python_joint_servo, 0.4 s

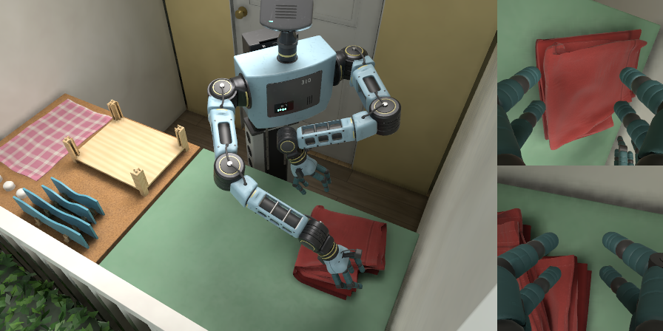R joints 75 20 -93 58 -85 39 -111, 658 -30 126, 38 49 -79, 79 -61 0, 38, tips 19 -27 131, 19 28 131, -19 27 131, -19 -27 131. L joints 89 -2 -102 107 -103 106 162, 336 -10 186, 28 37 -88, 54 70 47, 70, tips 19 43 131, 19 -43 131, -19 -43 131, -19 43 131. Torso joints 745. Base. Camera 1121 -461 1282, -65 18 -74, 33 94 -6
right.servo_j([1.303, 0.343, -1.622, 1.005, -1.488, 0.675, -1.932])
right.gripper.move(0.038)
right.move_thumb(0.019, -0.027, 0.131)
right.move_index(0.019, 0.028, 0.131)
right.move_middle(-0.019, 0.027, 0.131)
right.move_ring(-0.019, -0.027, 0.131)
left.servo_j([1.546, -0.032, -1.775, 1.867, -1.804, 1.848, 2.825])
left.gripper.move(0.070)
left.move_thumb(0.019, 0.043, 0.131)
left.move_index(0.019, -0.043, 0.131)
left.move_middle(-0.019, -0.043, 0.131)
left.move_ring(-0.019, 0.043, 0.131)
torso.move(0.745)
base.move(0.000, 0.000, 0.000)

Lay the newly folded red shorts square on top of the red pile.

right.servo_j([1.331, 0.465, -1.697, 1.261, -1.623, 0.621, -1.714])
right.gripper.move(0.022)
right.move_thumb(0.019, -0.019, 0.131)
right.move_index(0.019, 0.019, 0.131)
right.move_middle(-0.019, 0.020, 0.131)
right.move_ring(-0.019, -0.021, 0.131)
